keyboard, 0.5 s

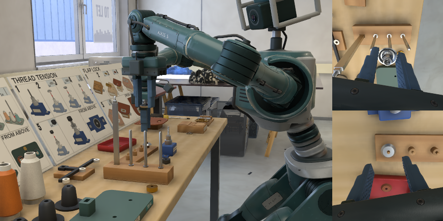R -70 272 1236, 0 100 0, -13 0 -99, 47. L -57 153 986, 1 100 0, 87 -1 -50, 29. Base. Camera 358, 0 17 98, 100 1 0

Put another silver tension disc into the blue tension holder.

R> d2 f11 s2 L> x29
